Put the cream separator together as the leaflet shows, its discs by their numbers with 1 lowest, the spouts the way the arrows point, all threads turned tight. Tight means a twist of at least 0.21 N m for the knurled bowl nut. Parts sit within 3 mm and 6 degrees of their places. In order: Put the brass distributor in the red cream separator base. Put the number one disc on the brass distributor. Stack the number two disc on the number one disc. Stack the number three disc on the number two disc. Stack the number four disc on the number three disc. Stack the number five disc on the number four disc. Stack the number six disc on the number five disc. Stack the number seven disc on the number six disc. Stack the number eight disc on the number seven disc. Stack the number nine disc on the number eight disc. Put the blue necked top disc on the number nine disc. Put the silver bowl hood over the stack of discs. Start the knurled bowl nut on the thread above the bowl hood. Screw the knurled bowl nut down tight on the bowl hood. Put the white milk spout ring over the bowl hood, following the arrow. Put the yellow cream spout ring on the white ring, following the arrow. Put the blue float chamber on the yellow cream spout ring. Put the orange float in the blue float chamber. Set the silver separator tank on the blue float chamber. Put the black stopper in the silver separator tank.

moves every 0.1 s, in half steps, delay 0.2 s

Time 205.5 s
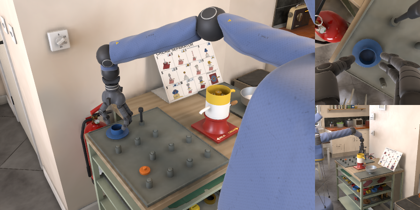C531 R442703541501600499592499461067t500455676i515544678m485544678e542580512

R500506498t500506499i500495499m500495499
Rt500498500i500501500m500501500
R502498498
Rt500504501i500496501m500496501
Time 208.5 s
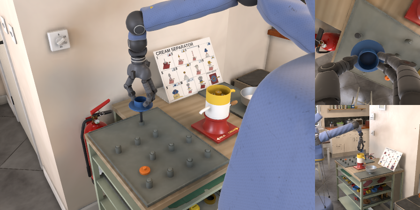C531 R477667540500600501583501444050t500463676i515536678m485536678e582547528

R605464494498518498500e601480522
R605466494498518498500e599482518
R605468492498516498500e599484514
R603466492498516498500e600478506
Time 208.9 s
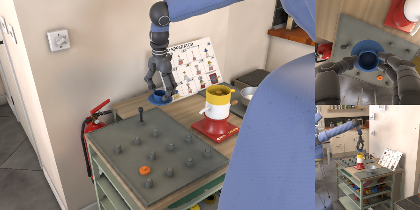C531 R500660539500600500575501434050t500463676i515536678m485536678e605541532

R603464494498516498500e593454489
R605464494498516498500e595452484
R603464492498516498500e599470488
R601468492498516498500e599486492
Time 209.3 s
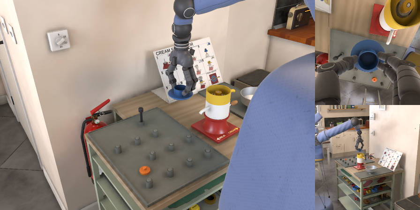C531 R522653538500600500567500426050t500463676i515536678m485536678e626532531

R592472495500516498500
R576484497500514498500
R558498495500510498500
R536510496498506498500
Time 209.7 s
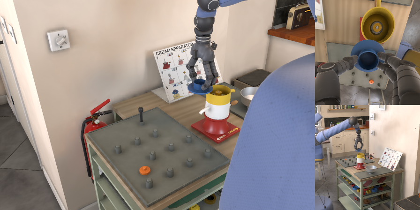C531 R542648537500600500558501419050t500463676i515536678m485536678e646530529

R516512497
R502508496
hold
hold
